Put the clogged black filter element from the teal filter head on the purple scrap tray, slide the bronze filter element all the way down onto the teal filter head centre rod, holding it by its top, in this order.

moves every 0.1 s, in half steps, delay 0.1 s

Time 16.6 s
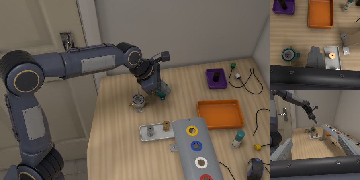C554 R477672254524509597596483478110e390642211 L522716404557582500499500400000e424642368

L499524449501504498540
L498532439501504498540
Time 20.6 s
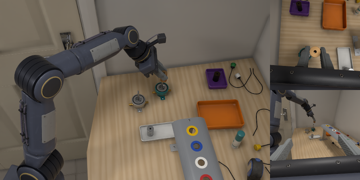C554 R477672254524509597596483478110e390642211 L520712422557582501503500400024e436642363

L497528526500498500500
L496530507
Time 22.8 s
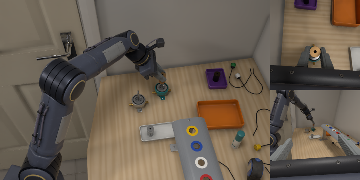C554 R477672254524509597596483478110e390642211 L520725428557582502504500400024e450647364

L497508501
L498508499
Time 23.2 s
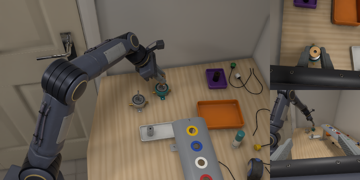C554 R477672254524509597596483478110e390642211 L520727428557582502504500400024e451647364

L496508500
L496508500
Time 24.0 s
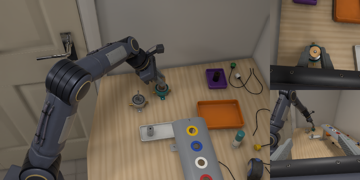C554 R477672254524509597596483478110e390642211 L520732428557582502504500400024e453648365

L498508499
L496508500
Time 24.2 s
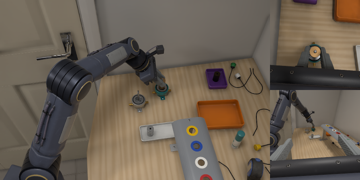C554 R477672254524509597596483478110e390642211 L520733428557582502504500400024e453649365

L496508500
L497508501
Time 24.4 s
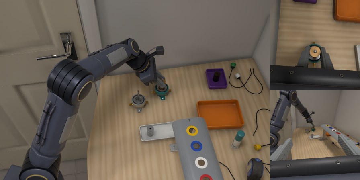C554 R477672254524509597596483478110e390642211 L520734428557582502504500400024e454649366

hold
hold
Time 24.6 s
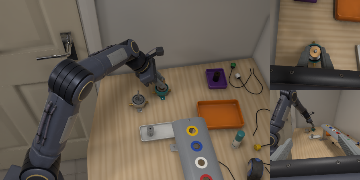C554 R477672254524509597596483478110e390642211 L520735428557582502504500400024e454649366

hold
L498498499500500500532
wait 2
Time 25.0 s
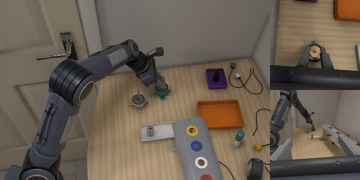C554 R477672254524509597596483478110e390642211 L520735428557582502504500400024e454649366

hold
hold
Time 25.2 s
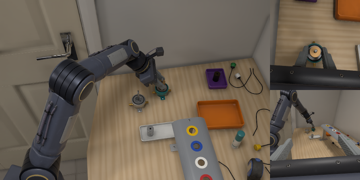C554 R477672254524509597596483478110e390642211 L519735428557582502504500400038e454649366

hold
hold
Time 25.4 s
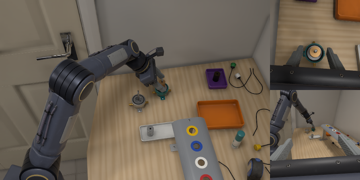C554 R477672254524509597596483478110e390642211 L520735428557582502504500400056e454649366

hold
L496490500
L496472500
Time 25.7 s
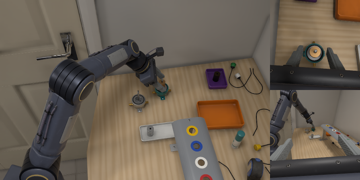C554 R477672254524509597596483478110e390642211 L520735428557582502504500400056e454649366

L497450498501500498505
L496434500
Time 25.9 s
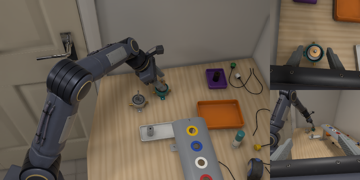C554 R477672254524509597596483478110e390642211 L519731428557582502504500400056e453648365

L487426499500500500509
L467420497
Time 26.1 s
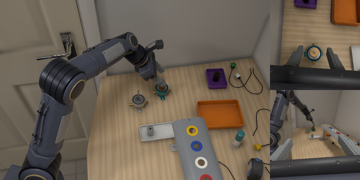C554 R477672254524509597596483478110e390642211 L519724428558582503504500400056e449647364

L449424496500500500507
L437436497
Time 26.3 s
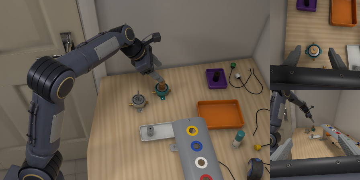C554 R477672254524509597596483478110e390642211 L515716428557582503504500400069e443644364

L442454497
L455470498
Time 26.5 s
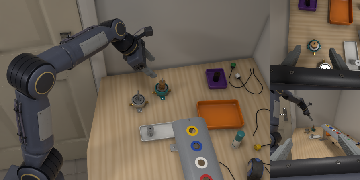C554 R477672254524509597596483478110e390642211 L508709428558582503504500400069e431642365

L473482499e449504517
L489492499
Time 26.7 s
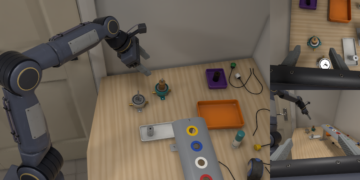C554 R477672254524509597596483478110e390642211 L504707427558582503504500400069e422642368

hold
hold
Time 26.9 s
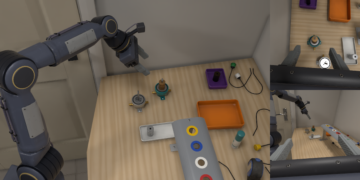C554 R477672254524509597596483478110e390642211 L504706427558582502504500400069e419642369

hold
hold
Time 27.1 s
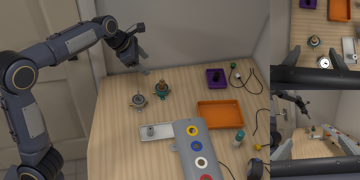C554 R477672254524509597596483478110e390642211 L504706427557582502504500400069e419642369

hold
hold
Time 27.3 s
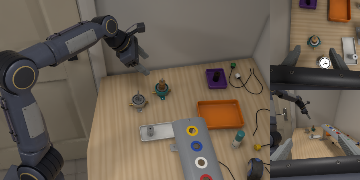C554 R477672254524509597596483478110e390642211 L504706427557582502504500400069e419642369

hold
hold
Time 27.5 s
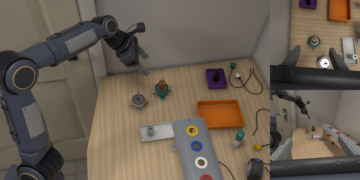C554 R477672254524509597596483478110e390642211 L504706427557582502504500400069e419642369

done
